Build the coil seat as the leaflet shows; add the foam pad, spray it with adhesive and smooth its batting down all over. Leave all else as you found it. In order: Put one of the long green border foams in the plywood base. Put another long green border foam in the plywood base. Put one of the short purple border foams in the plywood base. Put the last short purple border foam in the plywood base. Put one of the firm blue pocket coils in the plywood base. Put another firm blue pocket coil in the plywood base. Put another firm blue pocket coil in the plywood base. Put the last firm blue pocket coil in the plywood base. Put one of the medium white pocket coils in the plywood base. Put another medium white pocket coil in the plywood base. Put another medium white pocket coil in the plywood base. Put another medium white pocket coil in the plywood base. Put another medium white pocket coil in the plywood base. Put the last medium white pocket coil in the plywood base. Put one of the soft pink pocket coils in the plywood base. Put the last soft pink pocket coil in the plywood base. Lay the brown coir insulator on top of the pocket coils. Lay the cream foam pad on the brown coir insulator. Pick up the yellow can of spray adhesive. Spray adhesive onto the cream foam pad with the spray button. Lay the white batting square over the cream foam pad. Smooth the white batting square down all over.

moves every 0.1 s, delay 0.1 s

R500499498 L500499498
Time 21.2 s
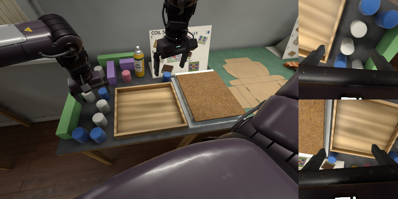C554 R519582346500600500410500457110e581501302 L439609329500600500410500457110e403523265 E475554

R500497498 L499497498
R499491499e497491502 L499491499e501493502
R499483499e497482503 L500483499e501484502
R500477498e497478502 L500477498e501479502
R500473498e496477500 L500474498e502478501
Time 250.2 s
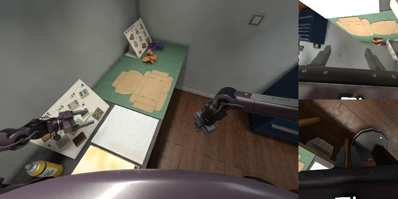C554 R561664314498600502542503409026e618558277 L419650329569548554434511574067e368557238 E500554

R448500497502481502500 L518526514490496498500
R448500496502481502500 L520527512489498499500
R447499498502481502500 L522530511487499500500
R446499499502481502500e462504532 L524533510485500502500
R447500498502481502500e459502530 L525535508483501504500
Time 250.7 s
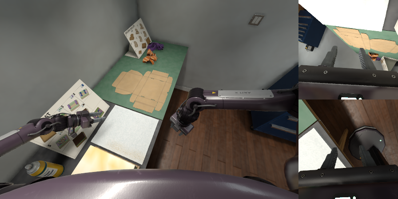C554 R531664313493600504572508431052e600561295 L429667337567559544431528567051e373581244 E500554

R448499498502481502500 L523537506480501506500
R448499497502480502500 L517538503478500510500
R450503497502481501500 L509537501477500514500
R461519498501486501500 L497531500478498518500
R475535498501491501500 L484523501480497522500
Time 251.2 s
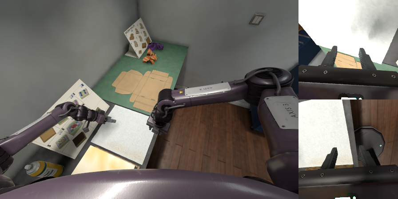C554 R503667312490599504591511460052e577565306 L436687340552584515423537552051e387593264 E500554

R489545498501496501500 L474515503483495523500
R499548499e486525496 L469507505487494523500
R503540499e490520496 L468500506490494521500
R502529499e493516496 L472496506493495517500
R502515499e496509498 L483496503497497510500
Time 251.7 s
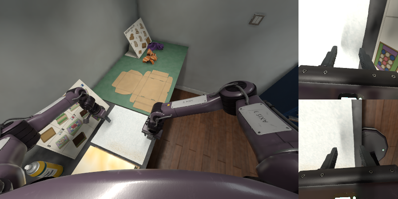C554 R500690312489599504592512464052e569578304 L419691343514599496408515537051e396591279 E500554

hold
hold
hold
hold
R501500499
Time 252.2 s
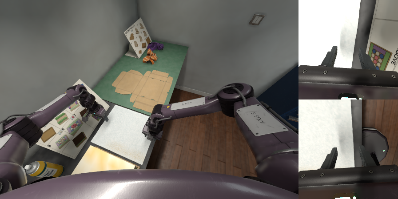C554 R500691312489599504592512464052e569578304 L418691344512599496408512536051e397591280 E500554

R502501499 L502500499
hold
L502499499
R501499499
hold
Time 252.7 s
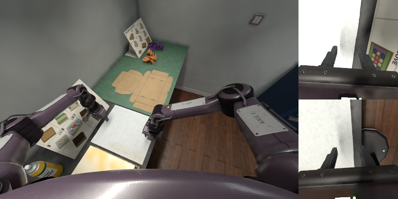C554 R500691312489599504592512464052e569578304 L419691344512599496408512536051e397591280 E500554

hold
R499509499 L499508498
R497518499 L497517498
R498521499 L498521499
R499520500 L500520499
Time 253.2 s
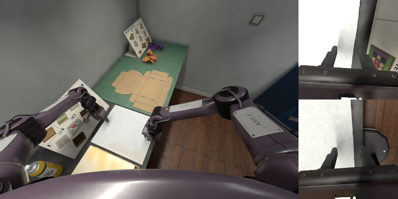C554 R499697312489599504592512464052e566582303 L417698344512599496408512536051e401593281 E500554

R501519499 L501518499
R501515499501500500464 L502514498500500501464
R498508499 L505506497
R495501501 L507500496
R493500502 L508500495
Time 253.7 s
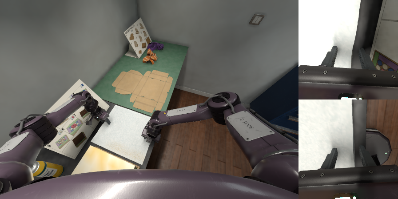C554 R497704313488599505592513464041e563586302 L419704344511599496408512536049e404596283 E500554

R494501502 L508500495
R496501501499500500500 L505500497
L503501497
L502501498
hold
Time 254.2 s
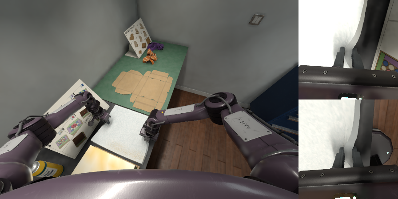C554 R495703314488599504592513464016e561587302 L421703343511599496408512536016e404596283 E500554

R501502499500500499492 L501501498500500500492
R501502499500500499492 L501501498500500500492
R501502499500500500492 L501501498500500500492
hold
R502502499500500500495 L501501498500500500493
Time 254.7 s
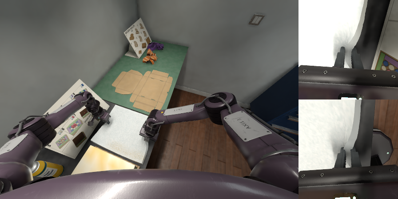C554 R495703314488599505592513464010e561587302 L421703343512599496408512536009e404596283 E500554

R502502499500500500495 L501501498500500501495
L501501498500500501495
hold
R502499499 L500499498
R502485499 L500485498
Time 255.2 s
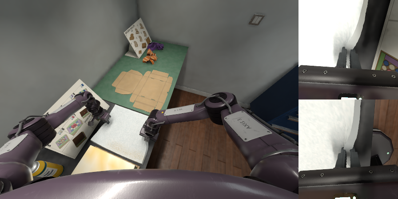C554 R495703314488599505592513464008e561586302 L421703343511599496408512537007e404596282 E500554

R501470499e506481508 L501469498500499500500e484487497
R501459499e509476509 L501458498
R503455497 L503455497
R508456496 L508455496
R513458495 L514457494e489485500
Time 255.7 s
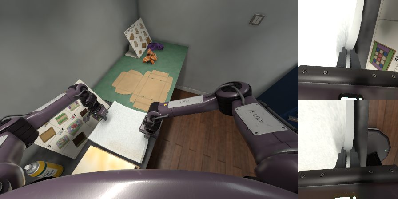C554 R497682313488599505592513464007e569575305 L423682342511599496407512536007e394589278 E500554

R520462492 L520461492e491480505
R525466490 L526465490e493477508
R529469488 L531468487e496477510
R532472487 L533471486e499479511
R532472487 L533472486e501479512
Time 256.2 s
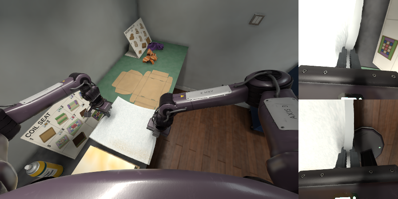C554 R511664307488599505592513464007e586563302 L437663336511599496407512536007e388576281 E500554

R531473487 L531472487e503477514
R527477489 L527476489e505480513
R521482491 L521481491e506486511
R512490495 L512490494e504492507
R503497498
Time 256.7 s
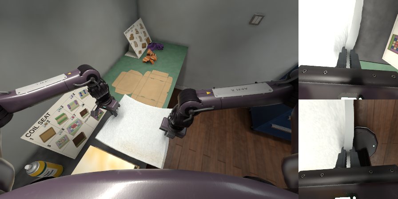C554 R523652303488599505592513464007e599555296 L449652331511599496407512536007e389567286 E500554

hold
hold
hold
hold
hold
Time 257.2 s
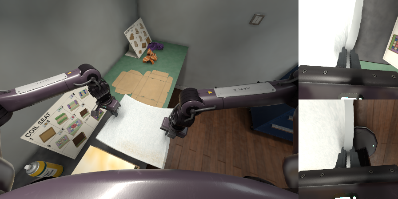C554 R523652303488599505592512464007e599555295 L449652331511599496407512536007e389567286 E500554

hold
L500499499
hold
hold
B500500502
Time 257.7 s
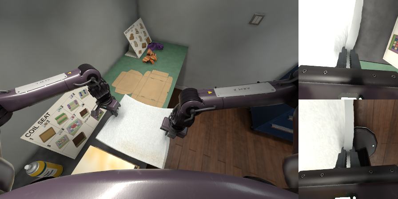C554 R523652303488599505592512464007e599555295 L449652331511599496407512536007e389567286 E500554

B499499507
B497497516
B496495524
B495493532
B494492539
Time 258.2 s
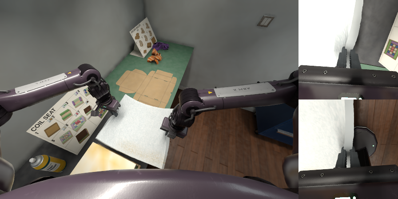C554 R523652302488599505592513464007e599555295 L449652331511599496407512536007e389567285 E500554

B493491546
L500499499 B492490553
B491489559
B491488564
B490486569
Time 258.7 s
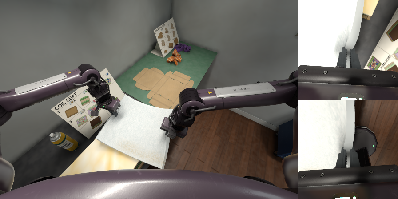C554 R523652303488599505592512464007e599555295 L449652331511599496408512536007e389567286 E500554

B489485573
B489485576
B489485578
B488484579
B488484580
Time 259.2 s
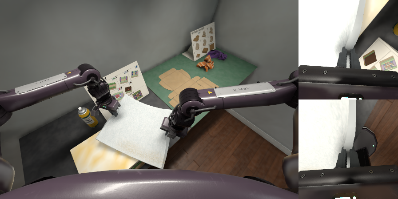C554 R523652303488599505592512464006e599555295 L449652331511599496408512536006e389567286 E500554

B488484580
B489485579
B489485577
B489485574
B489486571
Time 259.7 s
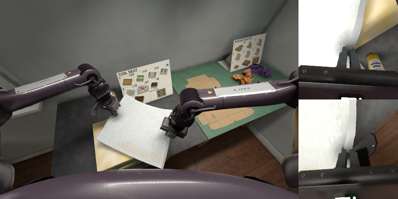C554 R523652303489599505592512464006e599555295 L449652331511599496408512536006e389567286 E500554

R501499499500499500500 B490487567
B491488562
B492489556
R501500499 B493490549
B493492542
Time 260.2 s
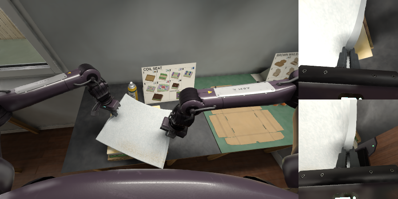C554 R523652303489599505593512464006e599555296 L449652332511599496408512536006e389567286 E500554

B494493536
B496495528
B497496520
B498498512
hold
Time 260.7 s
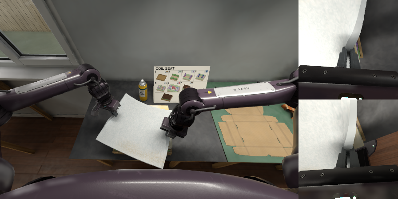C554 R523652303489599505593512464006e599555296 L449652332511599496408512536006e389567286 E500554

hold
hold
hold
R501499500500499500500 L500499498500499500500
R505500509500495500500 L500500497500495500500e501497502
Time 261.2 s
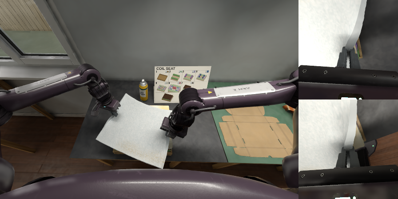C554 R523652303488599504593512465006e599555295 L449652331511599496407512536006e389567286 E500554

R508501520500491500500 L500502496500490500500e500493502
R510502529500488500500 L501503496500487500500
R511503534500485500500 L502503495500485500500
R511503534500485500500 L503503494500485500500
R509504531501486500500 L503503494500486500500
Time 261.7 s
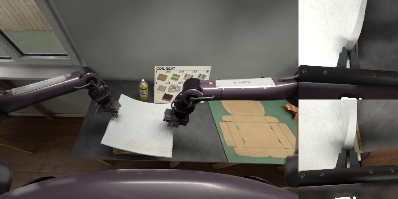C554 R528654319488599501598512487006e600554295 L450654329512599498402512513006e387566284 E500554

R506507523501489500500 L503506495500489500500
R503510514500493500500 L502510496500493500500
R502512506 L501513498
R502514501 L499514498
R503515499e495505503 L498514498
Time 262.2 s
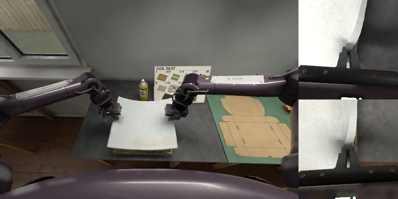C554 R530660327488599500599512498006e597556297 L450660328512599499401512502006e388569283 E500554

R503514498 L498514499
R502514498 L498515499
R502514498501500500539 L498514499500500500539
R502508499 L499508499
R501502499
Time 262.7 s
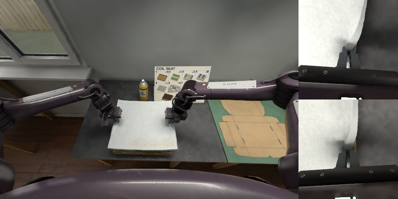C554 R531668327488599500599512498006e596559297 L449668328512599499401512502008e389572283 E500554

hold
hold
hold
hold
hold
